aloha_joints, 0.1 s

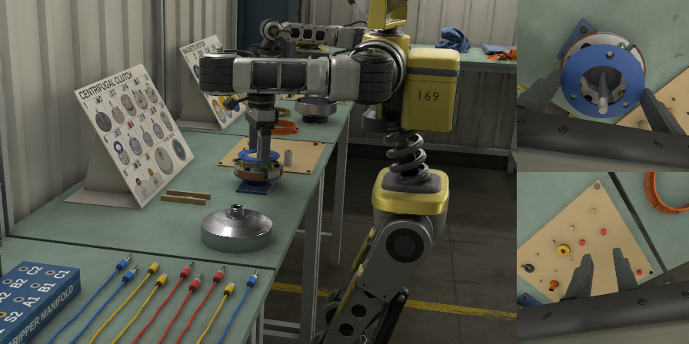R joints 81 75 -76 101 -91 95 -135, 412 -397 138, 0 1 -100, -34 -94 -1, 28. L joints 90 14 -97 110 -93 83 -54, 334 -10 81, 0 0 -100, 50 -86 0, 105. Torso joints 431. Base. Camera -89 1574 560, 25 -92 -31, -96 -27 3
[1.565, 0.249, -1.698, 1.916, -1.617, 1.453, -0.945, 0.95, 1.417, 1.314, -1.333, 1.771, -1.589, 1.659, -2.348, 0.25, 0.431, 0.000, 0.000, 0.000]

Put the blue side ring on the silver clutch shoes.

[1.558, 0.248, -1.705, 1.914, -1.626, 1.448, -0.949, 0.86, 1.417, 1.314, -1.333, 1.771, -1.589, 1.659, -2.348, 0.25, 0.431, 0.000, 0.000, 0.000]
